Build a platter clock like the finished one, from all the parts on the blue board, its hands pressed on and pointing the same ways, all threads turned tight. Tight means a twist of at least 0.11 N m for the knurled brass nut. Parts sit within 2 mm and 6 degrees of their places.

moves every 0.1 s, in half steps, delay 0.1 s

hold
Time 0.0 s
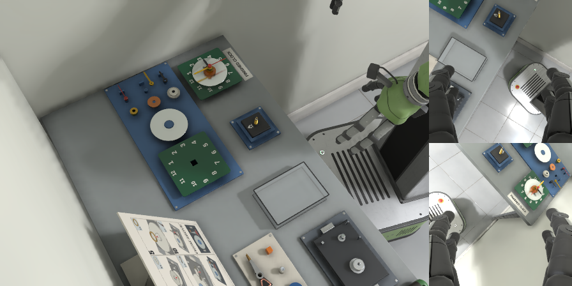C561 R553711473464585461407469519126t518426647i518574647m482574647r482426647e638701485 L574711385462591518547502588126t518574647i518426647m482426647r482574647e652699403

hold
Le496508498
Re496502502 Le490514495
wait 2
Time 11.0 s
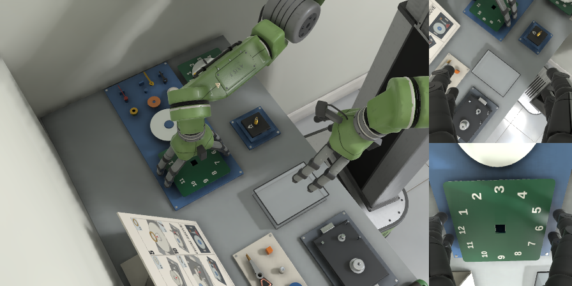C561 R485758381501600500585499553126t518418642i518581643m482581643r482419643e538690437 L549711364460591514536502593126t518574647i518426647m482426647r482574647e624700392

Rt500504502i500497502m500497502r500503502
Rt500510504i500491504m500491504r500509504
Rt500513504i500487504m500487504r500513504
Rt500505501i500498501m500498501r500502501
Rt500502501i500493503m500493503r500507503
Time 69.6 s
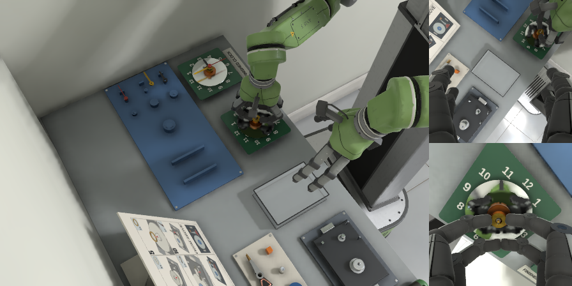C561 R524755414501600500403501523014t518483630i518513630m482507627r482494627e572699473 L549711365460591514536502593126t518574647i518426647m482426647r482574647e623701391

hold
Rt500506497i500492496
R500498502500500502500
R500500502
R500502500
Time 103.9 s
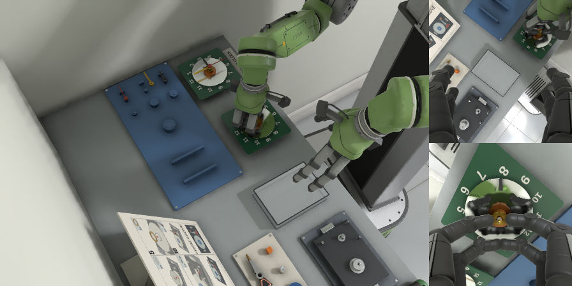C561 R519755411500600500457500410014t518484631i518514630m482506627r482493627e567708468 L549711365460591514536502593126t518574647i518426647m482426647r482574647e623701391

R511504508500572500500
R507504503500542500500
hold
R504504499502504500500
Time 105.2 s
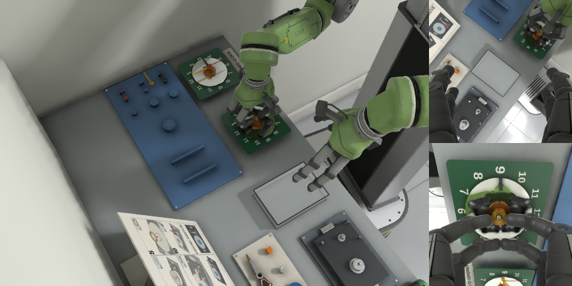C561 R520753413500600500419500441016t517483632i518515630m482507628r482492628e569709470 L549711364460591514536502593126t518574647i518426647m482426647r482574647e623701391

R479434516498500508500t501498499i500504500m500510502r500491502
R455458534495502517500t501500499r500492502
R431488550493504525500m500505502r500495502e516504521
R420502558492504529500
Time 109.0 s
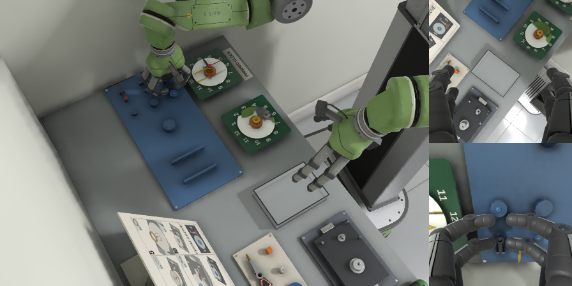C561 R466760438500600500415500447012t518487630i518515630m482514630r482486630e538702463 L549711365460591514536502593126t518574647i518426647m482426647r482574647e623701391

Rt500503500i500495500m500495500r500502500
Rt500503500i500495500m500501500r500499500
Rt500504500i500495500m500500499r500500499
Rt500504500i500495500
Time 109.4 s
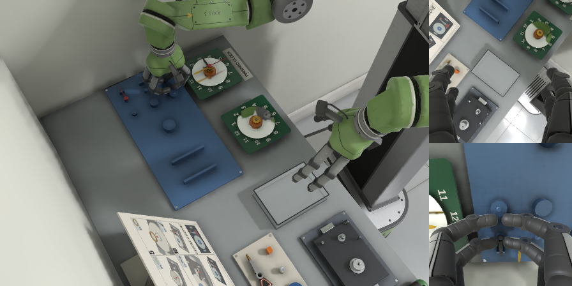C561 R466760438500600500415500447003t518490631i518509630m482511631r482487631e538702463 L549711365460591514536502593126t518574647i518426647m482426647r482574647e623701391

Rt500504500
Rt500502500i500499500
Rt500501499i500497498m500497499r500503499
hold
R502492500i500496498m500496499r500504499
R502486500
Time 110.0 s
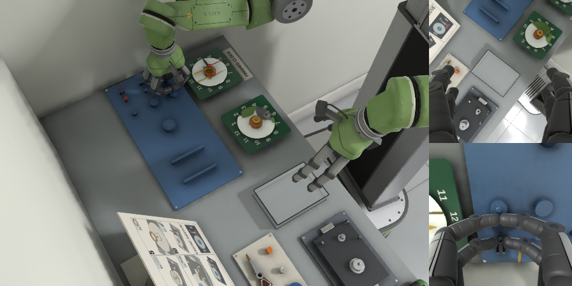C561 R466760438500600500415500447000t518493631i518506631m482511630r482487630e538702463 L549711365460591514536502593126t518574647i518426647m482426647r482574647e623701391

R502476500
R502470500m500496498r500504498
R502478500t500502499
hold
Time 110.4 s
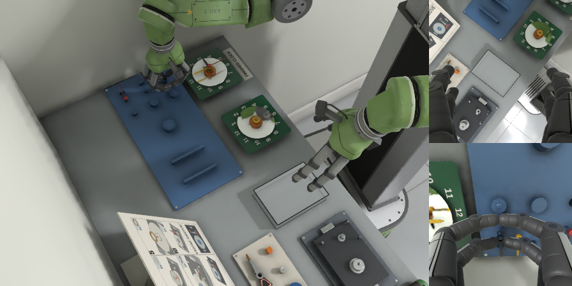C561 R466756438500600500415500447000t518492631i518505631m482511631r482488631e538702463 L549711365461591514536502593126t518574647i518426647m482426647r482574647e623701391

hold
hold
R502472500
R509450498
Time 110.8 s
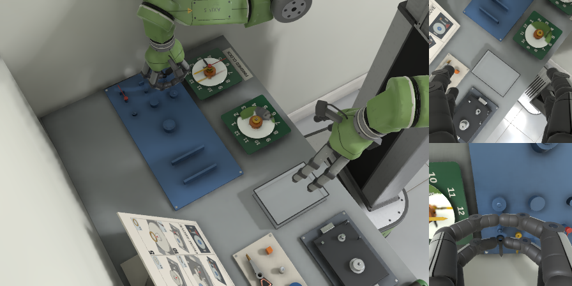C561 R466754438501600500415500447000t518493631i518505631m482511631r482488631e538701463 L549711365461591514536502593126t518574647i518426647m482426647r482574647e623701391

R532452484
R559468469
R584484453500502500500
R605496443
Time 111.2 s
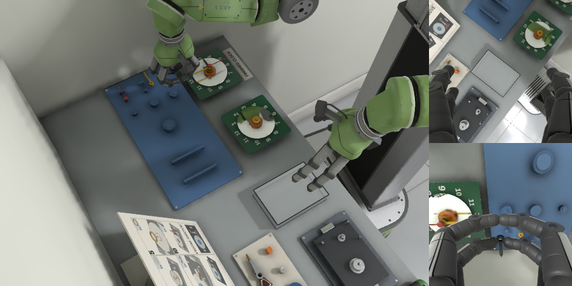C561 R474745434500600500415500447000t518493631i518505631m482511631r482488631e542702462 L549711365461591513536502593126t518574647i518426647m482426647r482574647e623701392

R614502439t500501499
R612504438
R611504440500502498500i500498498
R611504440
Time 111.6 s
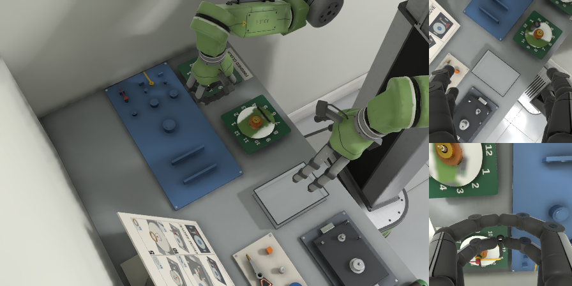C561 R498746420499600500415499448000t518492631i518505631m482511631r482488631e556706463 L549711364460591514536502593126t518574647i518426647m482426647r482574647e623701391

R609504440
R602504445
R579508458
R554510472
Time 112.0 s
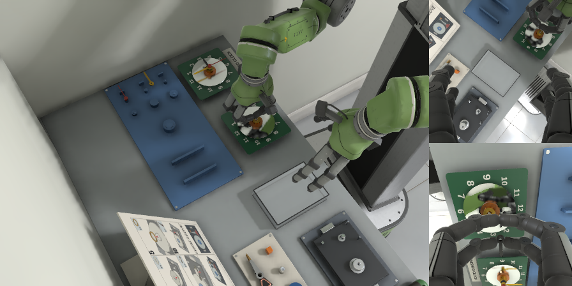C561 R520747408499600501414500449000t518492630i518505630m482511631r482488631e565707465 L549711364461591514536502593126t518574647i518426647m482426647r482574647e623701391

R527510485
R509508496
hold
hold
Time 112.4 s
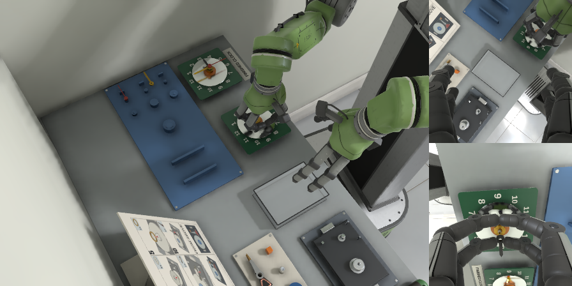C561 R525749405500600500414500449000t518492630i518505630m482511631r482488631e567708466 L549711364460591514536502593126t518574647i518426647m482426647r482574647e623701391

hold
R502508500
R502516500500498500500
R502518502
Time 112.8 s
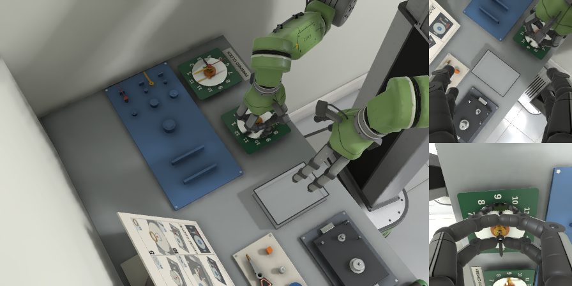C561 R525750405500600500414500449000t518492630i518505630m482511631r482488631e567708466 L549711364460591514536502593126t518574647i518426647m482426647r482574647e623701391

R500516502
R500510500
hold
hold
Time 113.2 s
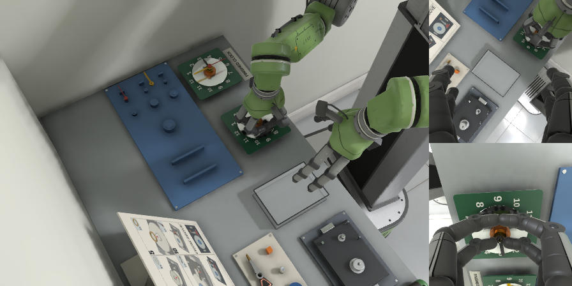C561 R525753405500600500415500448000t518492630i518505630m482511631r482487631e567709466 L549711364460591514536502593126t518574647i518426647m482426647r482574647e623701391

R500500500500512500500
R498500500500524500500
R498500500500518500500t500502499i500497499
hold
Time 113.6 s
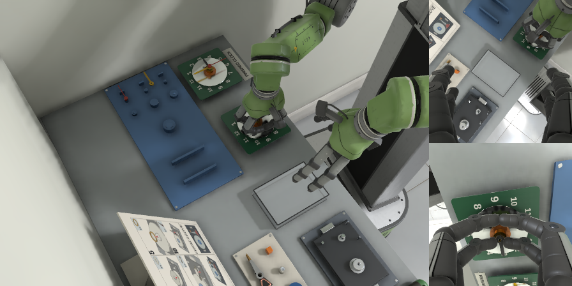C561 R525753405500600500410500457000t518492630i518505630m482511631r482487631e567709466 L549711364460591514536502593126t518574647i518426647m482426647r482574647e623701391

hold
R500502502t500501499
R500504502
R502508502
R502510502
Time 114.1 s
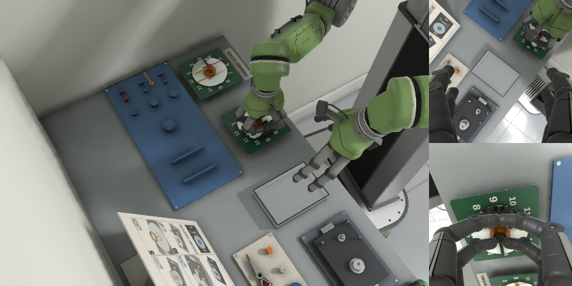C561 R525753405500600500409500458000t518492630i518505630m482511630r482487630e567709466 L549711364460591514536502593126t518574647i518426647m482426647r482574647e623701391

R502510502
R500512502
R500514502
R502516502
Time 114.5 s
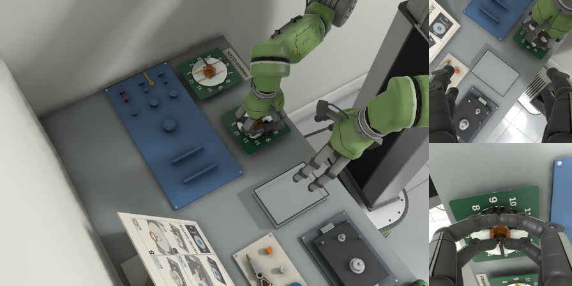C561 R525754405500600500409500458000t518492630i518505630m482511629r482487629e567709466 L549711365460591513536502593126t518574647i518426647m482426647r482574647e623701391

hold
hold
R500504502
R500498502i500498499
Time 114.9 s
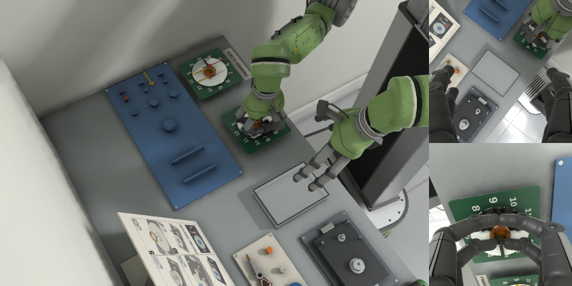C561 R525754405500600501409500458000t518492630i518505630m482511629r482487628e567709466 L549711365460591513536502593126t518574647i518426647m482426647r482574647e623701391

R500498502498500500500
hold
hold
Rt500501500i500499499m500497499r500504500
R500500502t500488510i500512510m500509510r500492510
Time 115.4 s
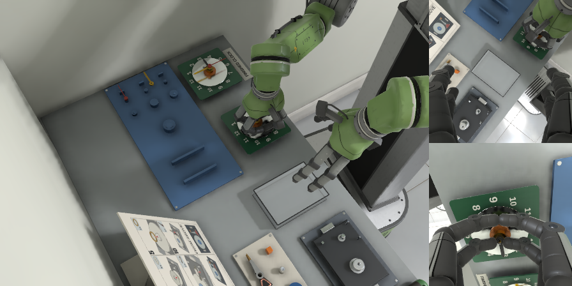C561 R525753405500600500409500458000t518492630i518505630m482511630r482487630e567709466 L549711364460591514536502593126t518574647i518426647m482426647r482574647e623701391

Rt500463519i500543520m500538519r500463519
R500498502t500441516i500560516m500556516r500446517
R504482503t500450507i500556506m500555507r500439510
R507468507t500468498i500534497m500533498r500432500
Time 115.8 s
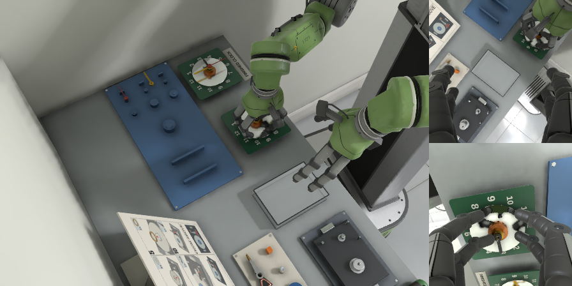C561 R524751404499600499409499458065t518458649i518540650m482541649r482481641e567709466 L549711365460591514536502593126t518574647i518426647m482426647r482574647e623701391

R485446505497496504500t500487497r500471494
R465444512498490508500t500495498r500496498
R439466521500482512500r500506502
R413488526501476516500
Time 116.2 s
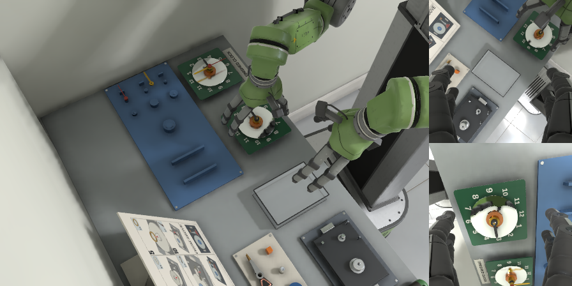C561 R521742406497600499411497455126t518426647i518573647m482573647r482421645e565707464 L549711364460591514536502593126t518574647i518426647m482426647r482574647e623701391

R399500529502474519500i500501500r500502501
R396502531502474521500
R396502531502472523500
R396500531504472523500
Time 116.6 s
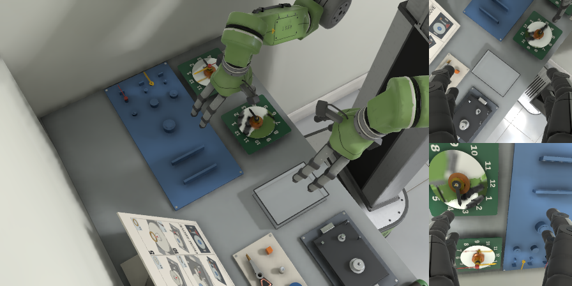C561 R500741412485599499422487439126t518426647i518574647m482573647r482425647e561707463 L549711364460591514536502593126t518574647i518426647m482426647r482574647e623701391

R396498531504474523500
R396500531504474523500
R396500531506474524500
R399500529508474524500
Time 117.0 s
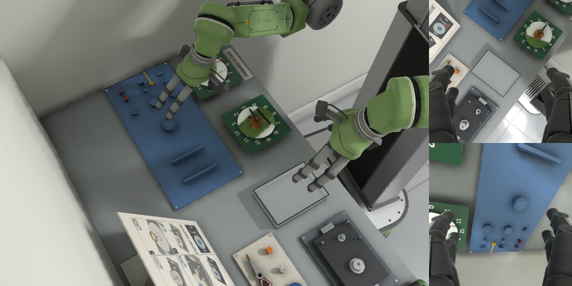C561 R476741419470595496439478424126t518426647i518574647m482573647r482426647e555706462 L549711364460591514536502593126t518574647i518426647m482426647r482574647e623701391

R401502530508474524500
R407500529508478522500
R428500523507482518500
R451498513506488513500
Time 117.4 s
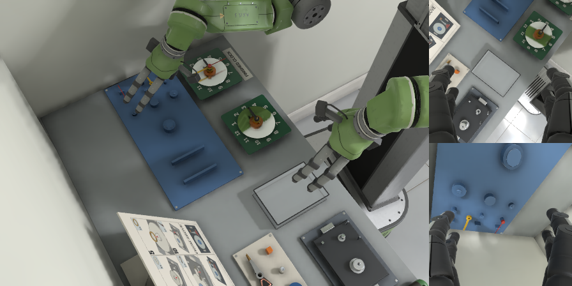C561 R455742425457590495457475413126t518426647i518574647m482573647r482426647e548705462 L549711364460591514536502593126t518574647i518426647m482426647r482574647e623701391

R472498507502494509500
R489498504
R498498502500498502500
hold
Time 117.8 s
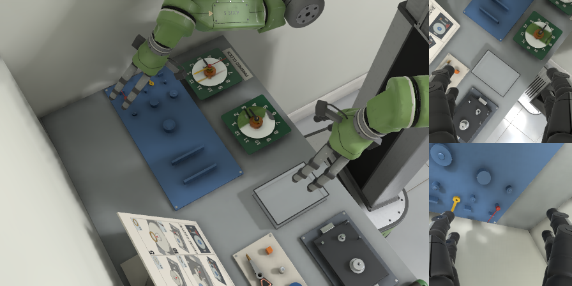C561 R447742427452587495464475410126t518426647i518574647m482573647r482426647e545704462 L549711365460591514536502593126t518574647i518426647m482426647r482574647e623701391

hold
R494518499
R488534498
R490538498
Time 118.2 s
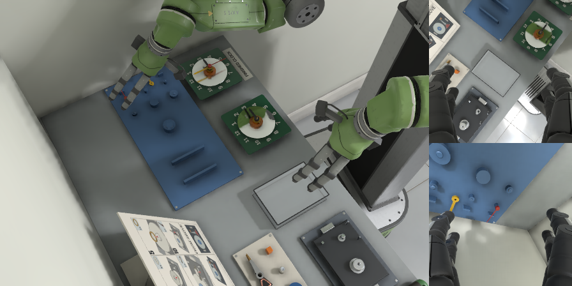C561 R446743427452587494465475410126t518426647i518574647m482573647r482426647e545704462 L549711365460591514536502593126t518574647i518426647m482426647r482574647e623701391

R496532499
R500526500
R504520499
R512510492
